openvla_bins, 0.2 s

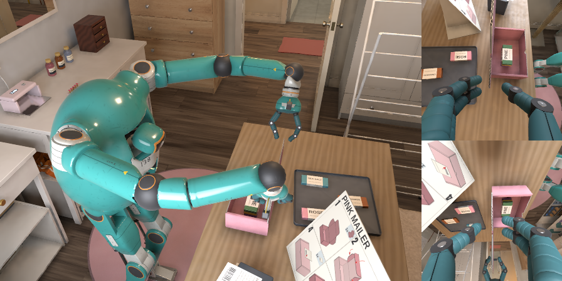R 183 176 1095, 16 38 91, -96 -14 23, 35, tips 0 -27 146, 12 25 147, -12 25 147. L 271 -16 1349, -12 98 16, -96 -15 22, 34, tips 0 26 145, 12 -25 147, -12 -25 146. Base. Camera 1061, -2 -78 -62

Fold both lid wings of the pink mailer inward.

129 130 129 128 128 128 70 128 128 128 128 128 128 128 128 128 128 128 128 128 128 128 68 128 128 128 128 128 128 128 128 128 128 128 128
